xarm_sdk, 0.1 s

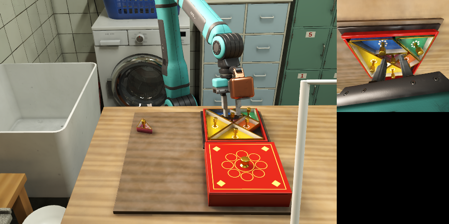R 447 239 59, 35 14 -93, -35 94 0, 33. Camera 1447 227 705, -82 -17 -54, -18 98 -3
arm.set_servo_cartesian([446.8, 239.3, 58.6, 179.8, 22.3, -159.5])
arm.set_gripper_position(258)

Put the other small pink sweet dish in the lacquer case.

arm.set_servo_cartesian([448.4, 231.4, 78.5, 179.8, 22.3, -159.5])
